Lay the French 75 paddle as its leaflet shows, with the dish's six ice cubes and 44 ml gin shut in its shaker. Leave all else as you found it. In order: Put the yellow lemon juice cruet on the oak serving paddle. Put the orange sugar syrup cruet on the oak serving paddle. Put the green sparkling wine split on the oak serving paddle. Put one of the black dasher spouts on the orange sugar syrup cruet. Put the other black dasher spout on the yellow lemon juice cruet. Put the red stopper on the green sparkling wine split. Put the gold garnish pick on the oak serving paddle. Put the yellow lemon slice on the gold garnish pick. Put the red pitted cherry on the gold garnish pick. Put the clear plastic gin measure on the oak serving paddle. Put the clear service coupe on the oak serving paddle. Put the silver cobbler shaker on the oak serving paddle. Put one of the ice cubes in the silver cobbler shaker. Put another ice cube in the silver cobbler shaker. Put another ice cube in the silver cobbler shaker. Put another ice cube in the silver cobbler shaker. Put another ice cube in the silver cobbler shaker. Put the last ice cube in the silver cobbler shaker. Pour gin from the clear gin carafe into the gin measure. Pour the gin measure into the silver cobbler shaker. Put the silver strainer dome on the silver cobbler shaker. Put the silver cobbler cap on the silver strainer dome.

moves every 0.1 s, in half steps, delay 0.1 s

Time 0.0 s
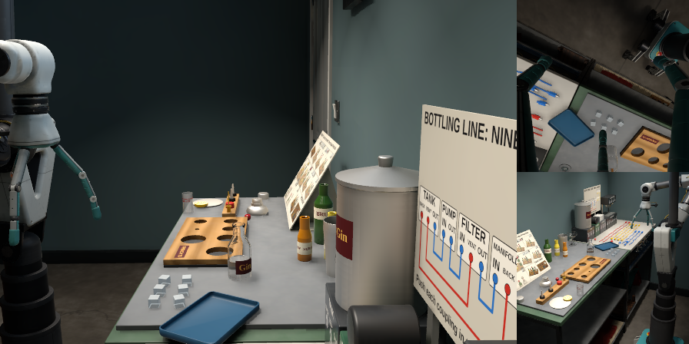C512 R398568464500600500506500600175t500404700i583548700m417548700e310479457

R498498502
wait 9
B502504501
B507514502
B514527504
B520539506
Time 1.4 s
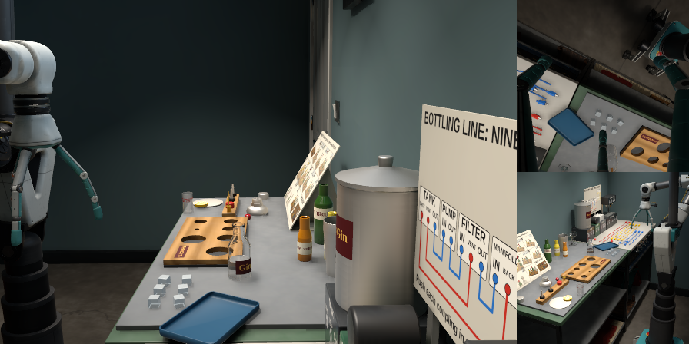C512 R400569466500600501506499600175t500404700i583548700m417548700e315479463

B525548507
B527553508
B528552509
B526548508
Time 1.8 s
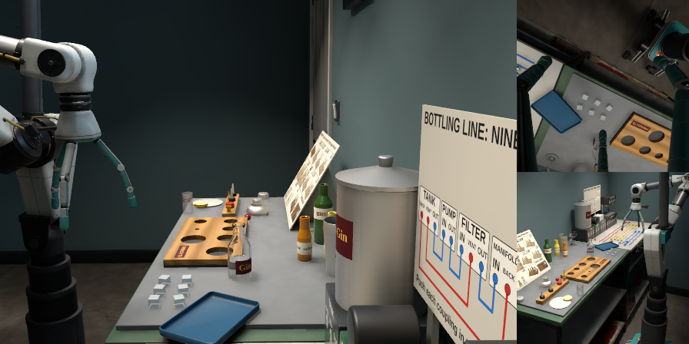C512 R415568491500600500504500600175t500404700i583548700m417548700e330478484

B522540507
B516530505
B510518503
hold
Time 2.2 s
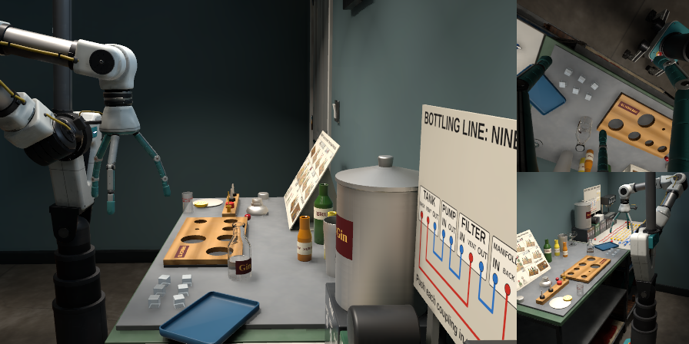C512 R427568508500600500502500600175t500404700i583548700m417548700e339480496

hold
hold
hold
hold
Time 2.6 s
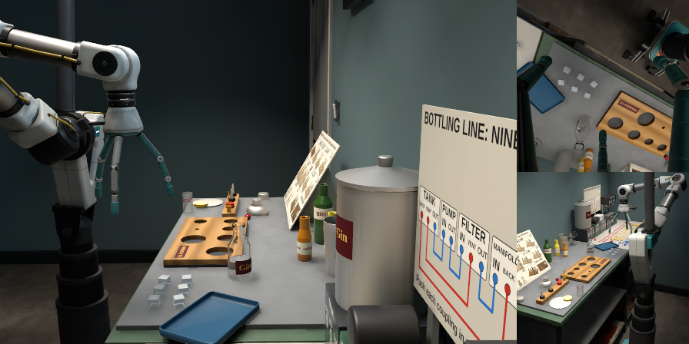C512 R427569506500600500502500600175t500404700i583548700m417548700e339480496

hold
hold
hold
hold
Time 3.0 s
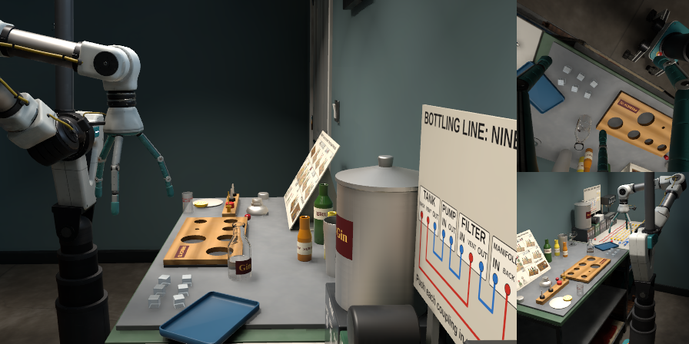C512 R427568508500600500502500600175t500404700i583548700m417548700e339479497

hold
hold
Re498526478
Re500552458
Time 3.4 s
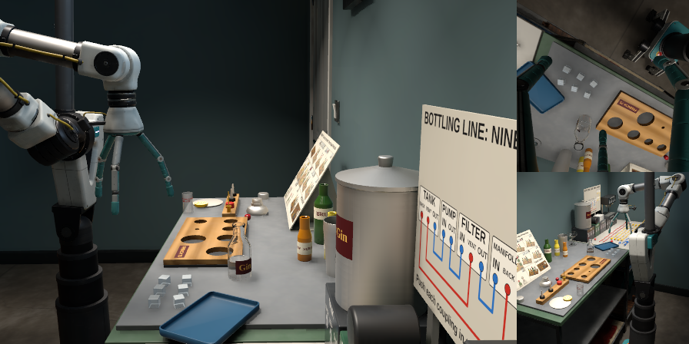C512 R427568508500600500502500600175t500404700i583548700m417548700e339480496

R498498502e502572442
Re506582438
Re510584440
Re516588444
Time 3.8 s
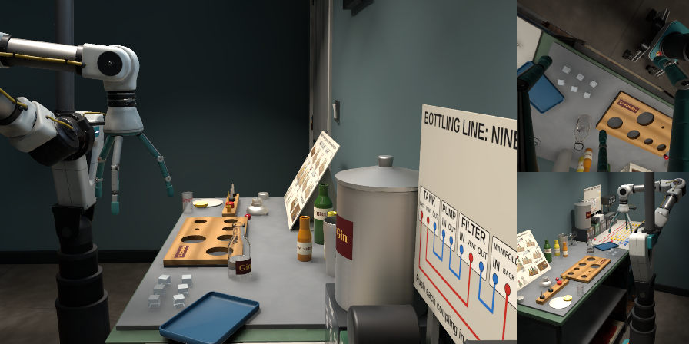C512 R427568508500600500502500600175t500404700i583548700m417548700e340493486

Re520588448
Re524590452
Re526588456
Re530586462
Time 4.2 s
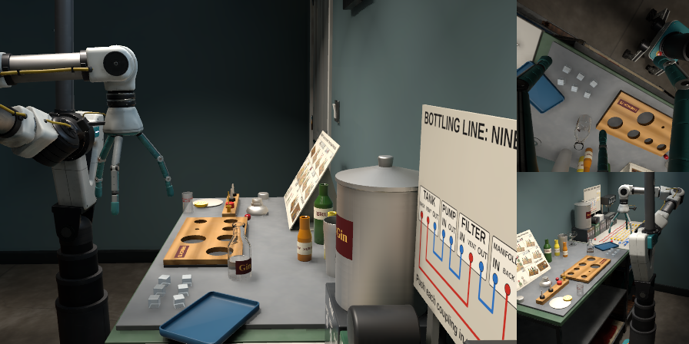C512 R427568508500600500502500600175t500404700i583548700m417548700e344509477

Re532584468
Re532578474
R500498504t500501500i499500500m501500500e532572478
R518506510t500507500i494497500m506497500e554574478
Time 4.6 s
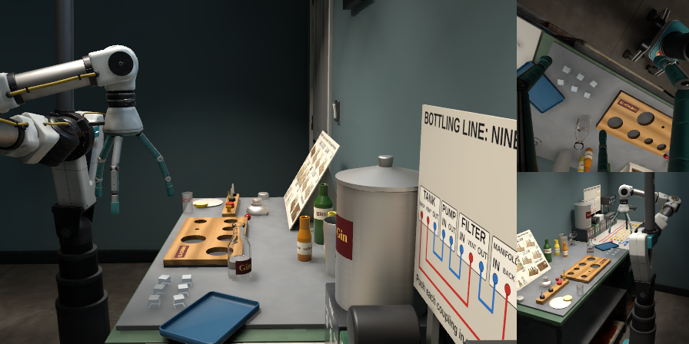C512 R427568508500600500502500600175t500404700i583548700m417548700e350523472

R542520518t500512500i490494500m510494500e580578480
R562530524t500511500i490494500m510494500
R566534524t500511500i491494500m509494500
R560530522t500511500i491494500m509494500e580560498
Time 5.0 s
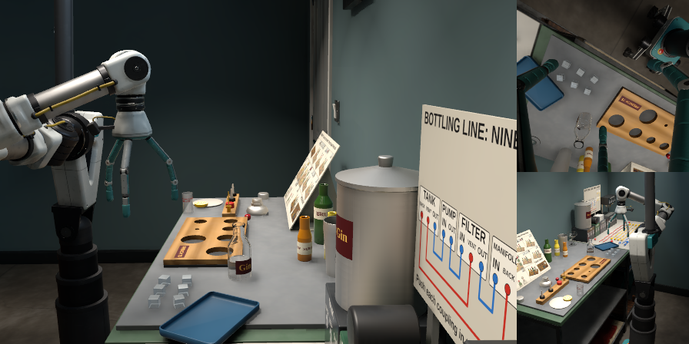C512 R434573510500600500502500600153t500417700i572541700m428541700e367538469

R560530524t500511500i491495500m509495500e570542504
R576536528t500511500i490495500m510495500e576534510
R594546533498498500500t500511500i490495500m510495500e588534517
R608548537498496498500t500511500i490495500m510494500e594534523
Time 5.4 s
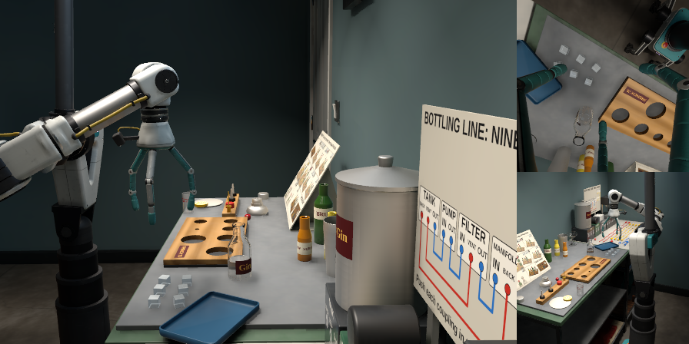C512 R447579514500600500502500600124t500432700i559534700m441534700e383546471

R612542539498492498500t500511500i490494500m510494500e592522527
R612530541498486496500t500511500i490494500m510494500e592504533
R614520541498480496500t500511500i490494500m510494500e588486535
R616510541498474496500t500512500i490494500m510494500e584476537
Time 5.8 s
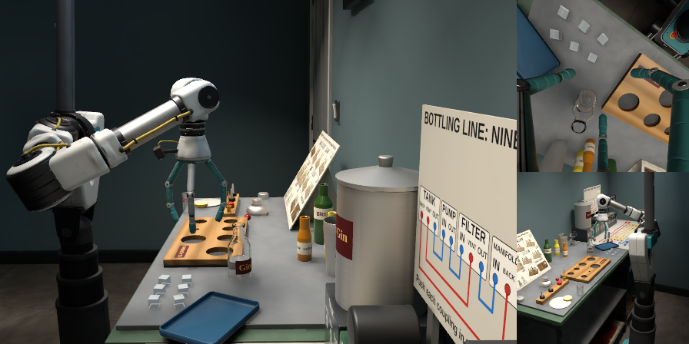C512 R467587520500600500496500600094t500447700i546527700m454527700e402549477

R618500541498468494500t500512500i490494500m510494500e588478545
R618488539498464494500t500512500i490494500m510494500e588484551
R616480541498460494500t500512500i489494500m511494500
R616476541496458494500t500501499i498499499m502499499
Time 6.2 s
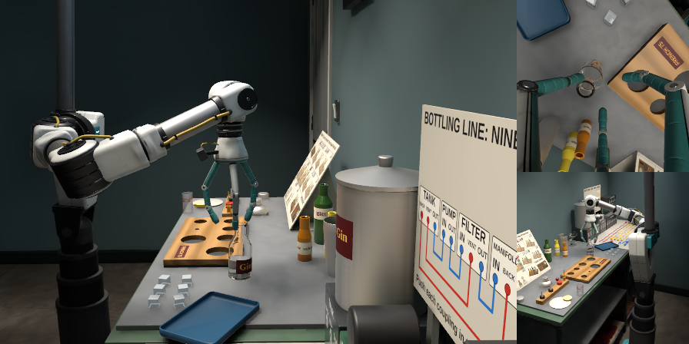C512 R489587527501600499476501597064t500463700i534520700m466519700e419545487

R614474541496456494500t500513497i484491496m516491496
R612474539496456492500t500526493i469482490m531482490
R612474539498456492500t500500501i501500501m500500501
R614474539498456492500t500496502i504502503m496502503
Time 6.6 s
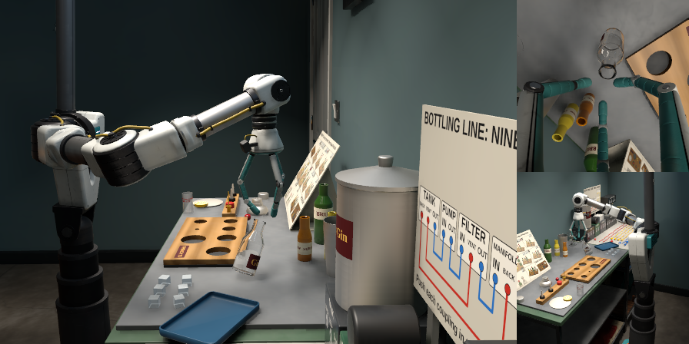C512 R510583533504600498451504587012t500485695i509506694m491505694e434541500

R614474539496456494500t500487504i516509505m484509505
R614474541496456494500
R612476539496458494500
R606482537496460494500
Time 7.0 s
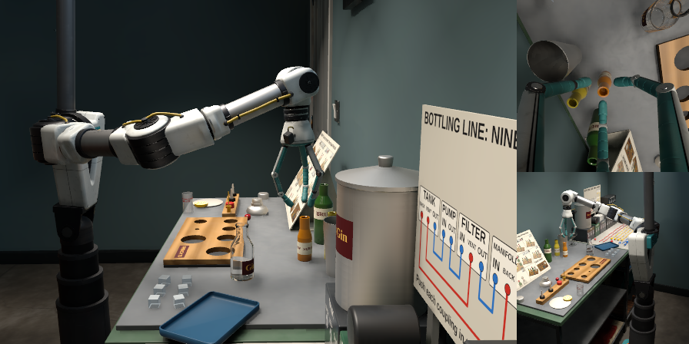C512 R531579540507600499430506571046t500470700i525515699m475514699e447533518

R592492531498466492500
R558518522498476494500
R526536510
R506532502
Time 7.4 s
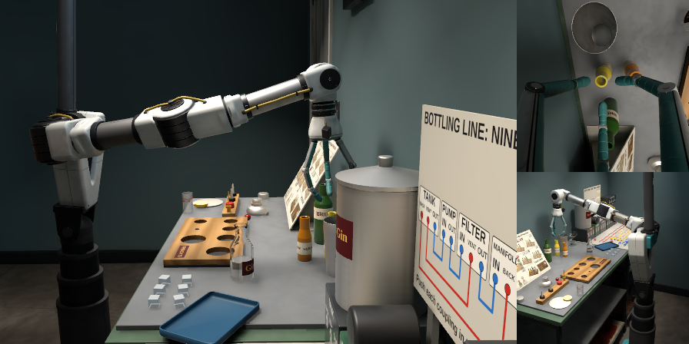C512 R546579545509600499417508556047t500470700i526515699m474515699e453530533

R500516500
hold
hold
hold
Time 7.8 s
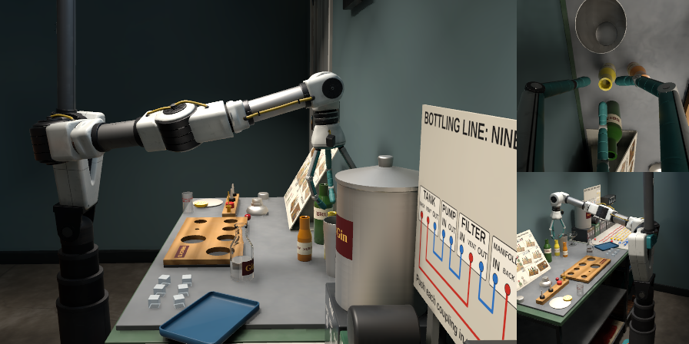C512 R547583545510599499417509555047t500470700i526515699m474515699e453531532

hold
hold
R494496504
R492494506
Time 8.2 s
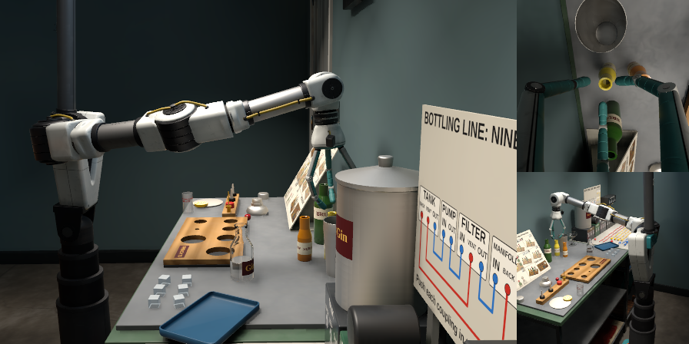C512 R547583545510599499417509555047t500470700i526515699m474515699e453531532

hold
hold
hold
R496510500
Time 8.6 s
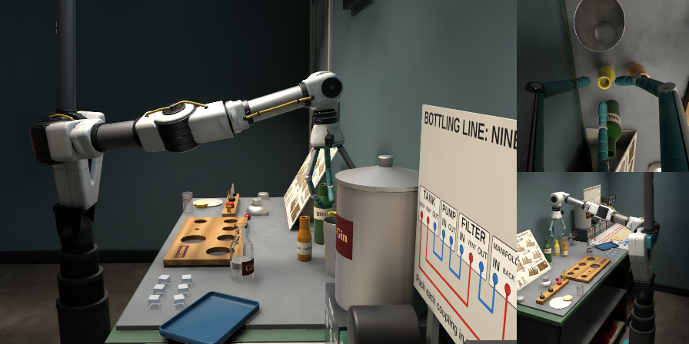C512 R547582545510599499417509555047t500470700i526515699m474515699e453531532

R494524498t500503500i498499500m502499500
R494536498t500506500i496498500m504498500
R494538498
R496538502t500501500i499500500m501500500
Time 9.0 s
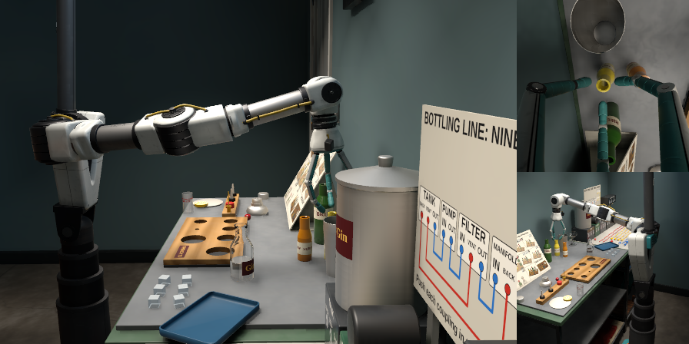C512 R546587545510599499417509555040t500475700i523514699m477513699e452535530

R496534502t500507498i492496498m508496498
R496522502t500501500i499499500m501499500
Rt500503499i497498499m503498499
Rt500497501i502501501m497501501
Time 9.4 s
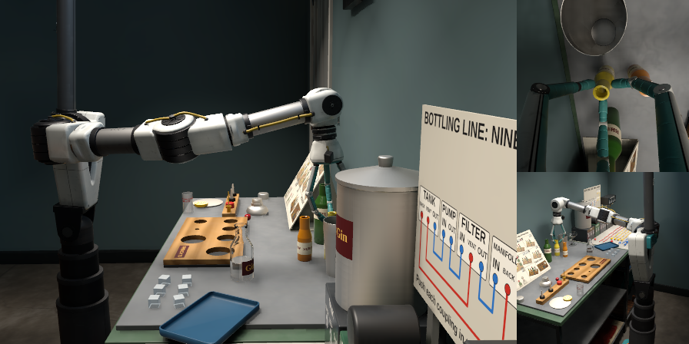C512 R546593545510599499417509555031t500478699i519511699m481511699e452538528

Rt500502500i499499501m501500501
Rt500503501i495497501m505497501
Rt500504500i497498500m503498500
Rt500505500i496498500m504497500
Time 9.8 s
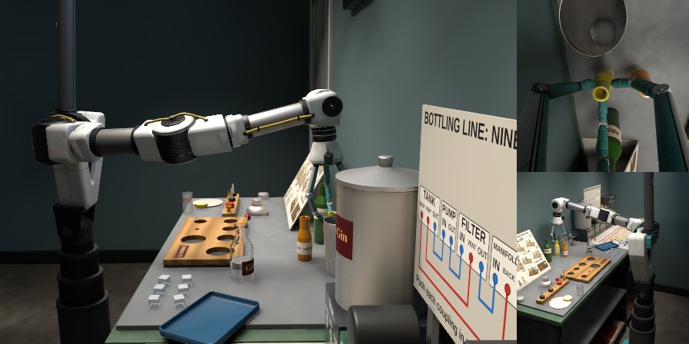C512 R546593545510599499417509555026t500480700i517510699m484510699e452538528

Rt500505499i495497499m505497499
Rt500514495i482490493m518490493
Rt500523490i471483486m530483486
Rt500526489i467481483m533480483
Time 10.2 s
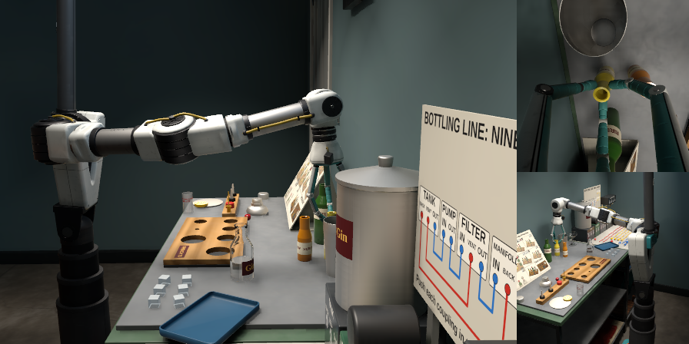C512 R546593545510599499417509555020t500484699i514508699m486509699e452538528

hold
Ri469482485
Ri470482485
Rm532479483
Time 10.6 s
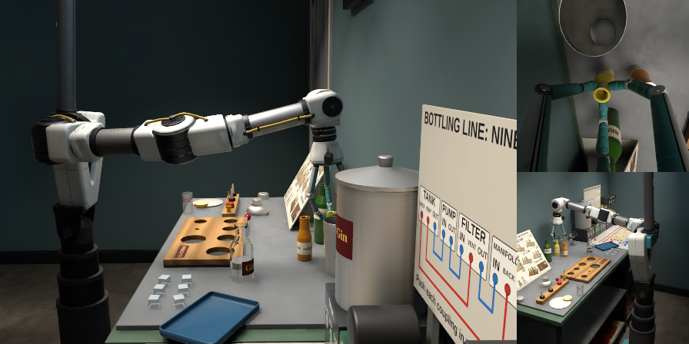C512 R546593545510600499417509555019t500484698i513508698m486509699e452538528

hold
hold
R498464504
R498432504
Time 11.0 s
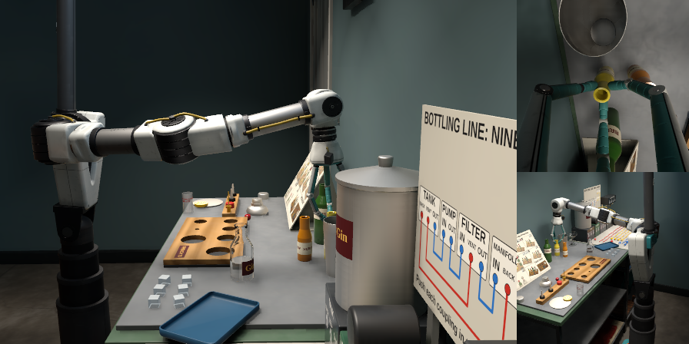C512 R546593545510600499417509555019t500484698i513508698m486509699e452537529

R496398504
R490388506
R478390520
R460406540t500524491m532478483
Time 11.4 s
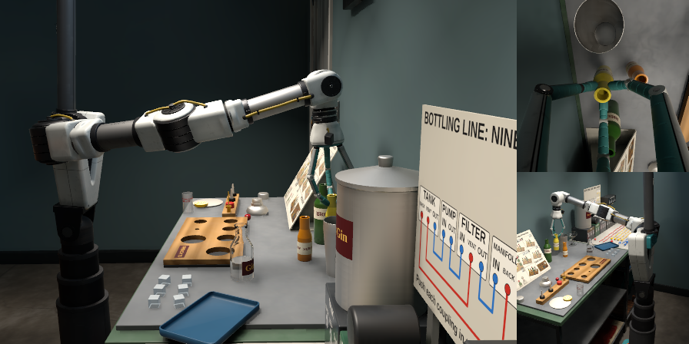C512 R546576545510599499417509555019t500485698i513508698m486509699e452527533

R436442566
R418478579500500502500
R407506587e480524448
R405514591e478506454
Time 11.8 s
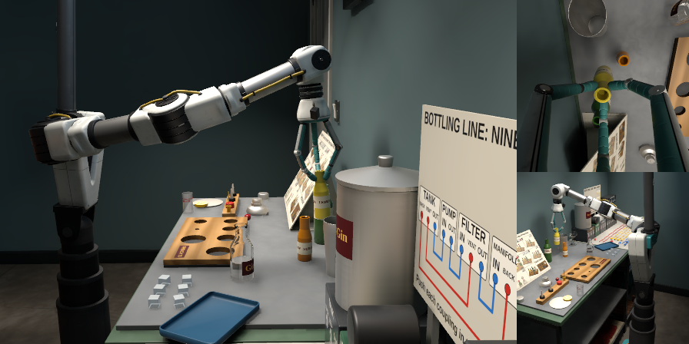C512 R535568556510599499417509555019t500485698i513508698m486509699e449528525

R403518595502500504500e480494464
R401518595m531477483e484488474
R403520595e490498482
R405518593502500504500e496502492
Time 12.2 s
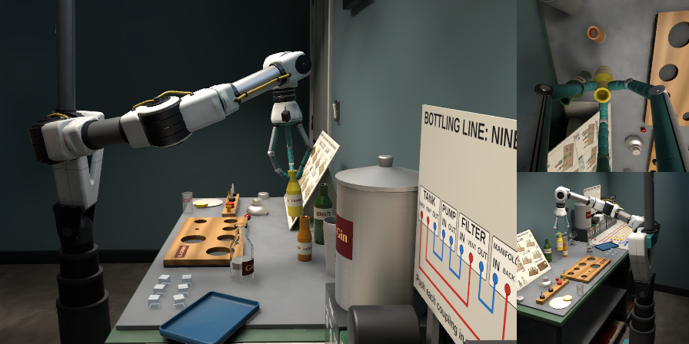C512 R519571572510600499417509555019t500485698i513508698m486509699e446526519

R405518593502500506500e500502500
R407516593e502488508
R405518595502500504500e506492514
R405518593e510502518
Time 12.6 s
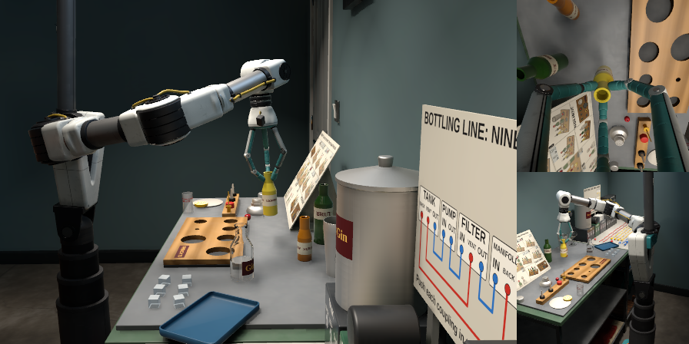C512 R502575589508600499417507555019t500484698i513508698m486509699e446524520

R405518593502500504500e514508524
R407518591502500504500e516508528
R409516591502500504500
R418518581
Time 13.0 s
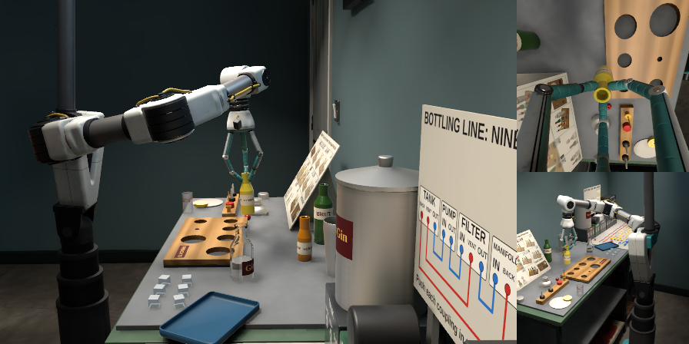C512 R486579605507600500417506556019t500484698i513508698m486509699e449525526

R440528558
R466540532502500502500m532477482
R488534510
hold
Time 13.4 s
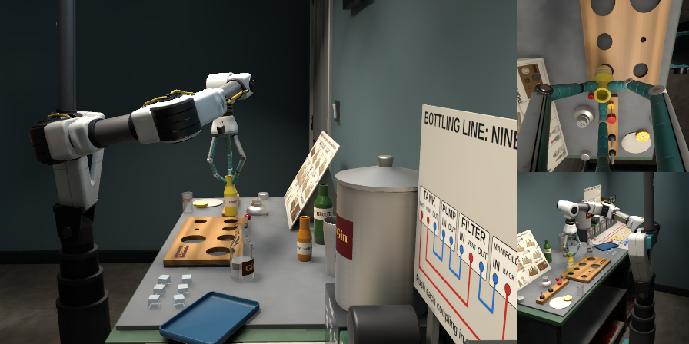C512 R476584615506600500417505556019t500484698i513508698m486509699e451528530

hold
hold
hold
hold
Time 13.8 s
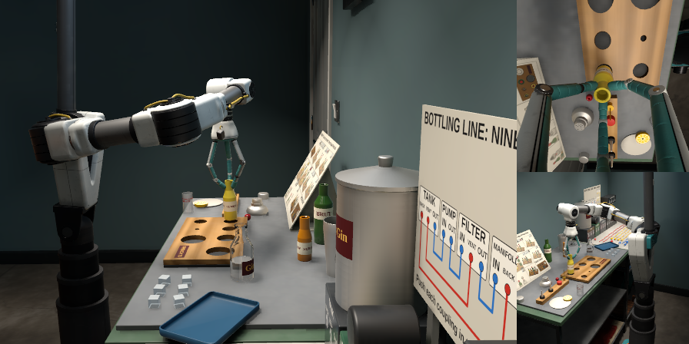C512 R476586615505600501417504556019t500484698i513508698m486509699e451528529

hold
R500496502
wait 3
R498498502
R500502502500500502500
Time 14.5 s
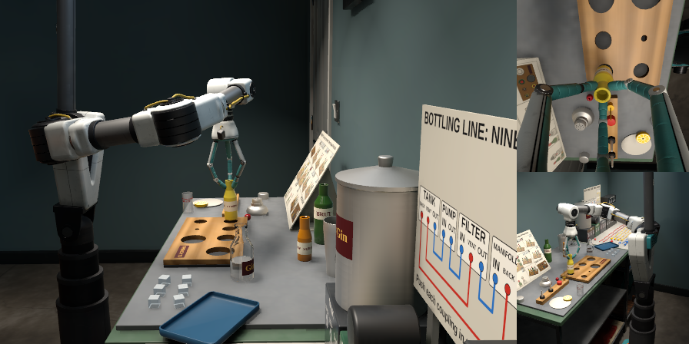C512 R476586615505600501417504556019t500484698i513508698m486509699e451528529

R500506502500500506500t499523492i470482486m532476482
R500508502
R498508502
R496508502
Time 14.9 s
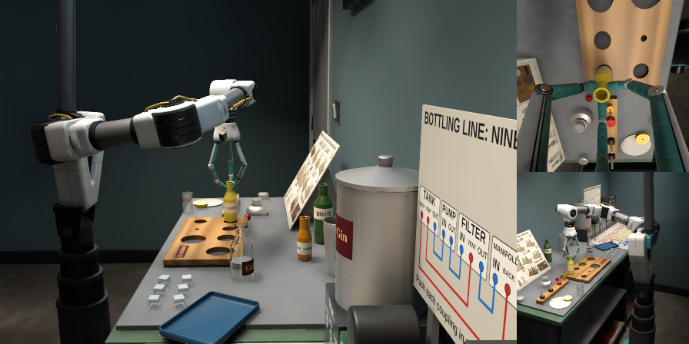C512 R477588614503600501417502556019t500483699i512508698m485507699e452529530

R496508502t499524490i472483486m533478482
R498510502
R498510502
R498510502
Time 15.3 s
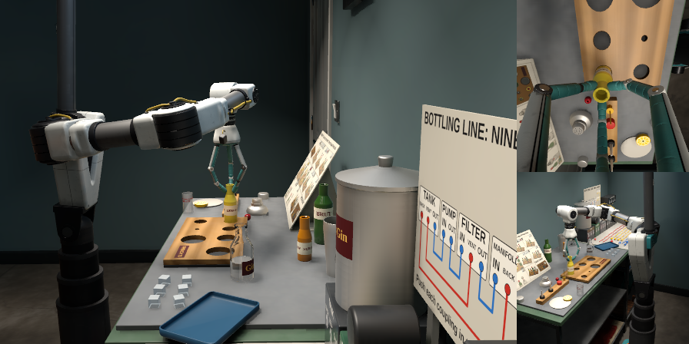C512 R476590614502600501417502556019t500483698i512508698m485507699e452531529

R498508502
hold
hold
hold
R498500502t500512496i486491494m517489492
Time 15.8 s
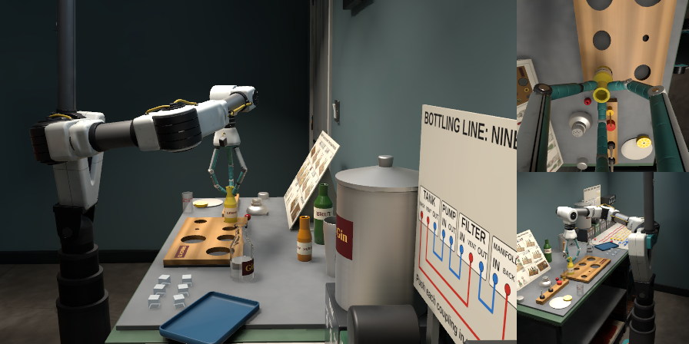C512 R476591614503600501417502556022t500482699i513508699m484508699e452531529

Rt500500501i500500501m500500501
Rt500499500i501500500m499500500
Rt500499500i501501500m499501500
Rt500499499i501501499m499501499
Rt500498500i502501500m498501500
R498498502t500493500i508504500m494504500
Rt500493501i508504501
